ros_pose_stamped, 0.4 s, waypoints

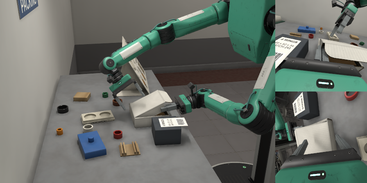R 664 3 903, -52 37 -77, 83 0 -56, 100. L 535 71 881, 98 0 -17, 0 -100 0, 2. Base. Camera 841 1317 1494, -14 -92 -38, -99 16 -2
right_pose: {position: {x: 0.6636, y: 0.0032, z: 0.9028}, orientation: {x: -0.702, y: -0.625, z: 0.076, w: 0.332}}
right_gripper: {position: 0.0996}
left_pose: {position: {x: 0.5345, y: 0.0714, z: 0.8812}, orientation: {x: -0.766, y: -0.001, z: -0.643, w: 0.002}}
left_gripper: {position: 0.0017}
base: {forward: 0.0000, left: 0.0000, turn_left: 0.000}

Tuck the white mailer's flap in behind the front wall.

right_pose: {position: {x: 0.6475, y: -0.0012, z: 0.8901}, orientation: {x: -0.704, y: -0.627, z: 0.070, w: 0.325}}
left_pose: {position: {x: 0.5354, y: 0.0717, z: 0.8813}, orientation: {x: -0.766, y: -0.001, z: -0.642, w: 0.002}}
left_gripper: {position: 0.0167}
